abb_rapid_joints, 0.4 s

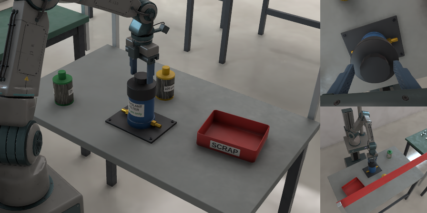R joints -41 28 -44 97 21 64 173, 559 78 189, 0 0 -100, -2 -100 0, 70. Torso joints 463. Camera -358 -928 959, 59 59 -55, 72 -69 4
MoveAbsJ [-41.2,28.2,-43.7,96.5,21.1,63.8,172.6], vmax, fine, tool0;
g_MoveTo 70.0;
Set_torso [462.6];

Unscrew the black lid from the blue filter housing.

MoveAbsJ [-44.0,29.9,-47.8,97.6,24.0,62.9,172.6], vmax, fine, tool0;
